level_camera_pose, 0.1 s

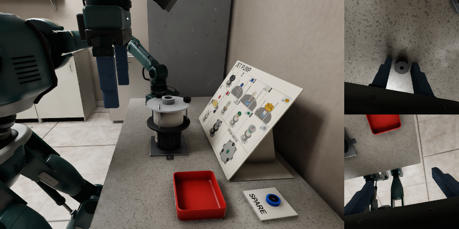R -91 100 345, 0 100 1, 7 1 -100, 110. L -53 390 848, 0 100 0, -74 0 -67, 37. Base. Camera 404, 0 40 92, 100 0 0
R477525336500600501507501400110 L487597462500600500426500433037 B500500500

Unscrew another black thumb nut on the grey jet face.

L487594462
